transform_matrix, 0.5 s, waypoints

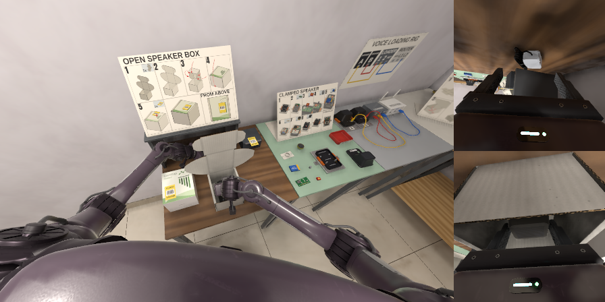R 438 73 63, 43 19 -88, -41 91 -1, 74. L 623 196 60, 55 -52 -65, 69 72 0, 101. Base. Head 10 52. Camera 130 14 745, 60 10 -79, 17 -99 0
right matrix: -0.804 -0.411 0.430 0.438 -0.367 0.912 0.186 0.073 -0.468 -0.008 -0.884 0.063; gripper: 0.074
left matrix: -0.472 0.689 0.550 0.623 0.448 0.725 -0.523 0.196 -0.759 0.000 -0.651 0.060; gripper: 0.101
base: 0.000 0.000 0.000
head: 0.166 0.907

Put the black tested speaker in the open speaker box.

right matrix: -0.805 -0.410 0.430 0.438 -0.366 0.912 0.185 0.074 -0.468 -0.008 -0.884 0.062; gripper: 0.089
left matrix: -0.472 0.689 0.550 0.623 0.449 0.725 -0.523 0.196 -0.759 0.000 -0.652 0.060
